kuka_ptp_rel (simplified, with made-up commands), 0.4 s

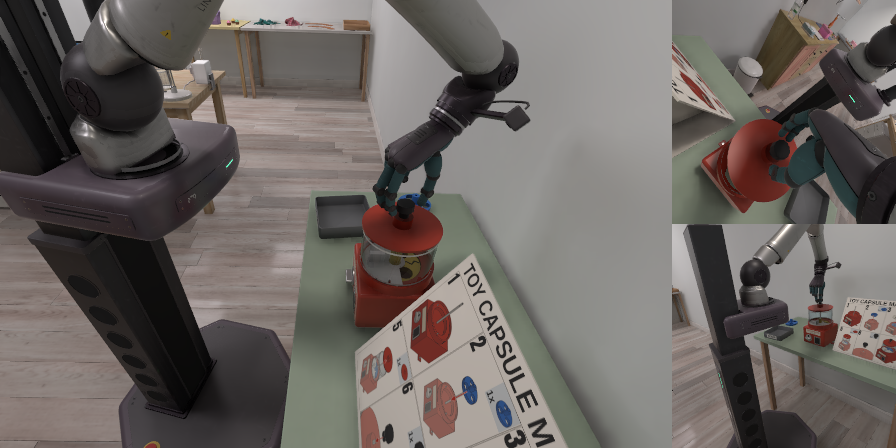R joints 2 51 33 81 152 -93 4, 481 96 979, 1 0 -100, -84 -55 -1, 47, tips 15 16 124, 24 78 125, 6 78 125, -10 40 66, -21 39 60. Torso joints 746. Base. Camera 454 -388 1293, -15 77 -61, 98 22 3

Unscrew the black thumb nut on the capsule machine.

PTP_REL {A1 19.28, A2 7.40, A3 19.01, A4 0.66, A5 5.07, A6 6.46, A7 39.39}
GRIP(47.1)
